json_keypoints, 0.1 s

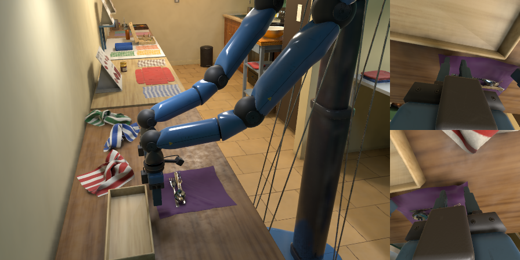R 598 -55 850, 0 0 -100, 0 -100 0, 42. L 598 133 850, 0 0 -100, -1 -100 0, 26. Base. Camera 647 1065 1540, -18 -89 -42, -98 21 -2
{"right": {"points": [598.3, -55.5, 970.2, 598.2, -24.0, 850.3, 598.2, -86.4, 850.1]}, "left": {"points": [597.3, 133.3, 969.7, 597.4, 110.2, 849.7, 597.7, 156.3, 849.7]}, "base": [0.0, 0.0, 0.000]}

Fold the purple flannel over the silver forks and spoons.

{"right": {"points": [598.8, -55.9, 966.7, 598.7, -24.4, 846.8, 598.6, -86.9, 846.6]}, "left": {"points": [597.1, 134.4, 966.1, 597.1, 102.3, 846.1, 597.5, 166.4, 846.1]}, "base": [-0.1, 0.0, 0.000]}
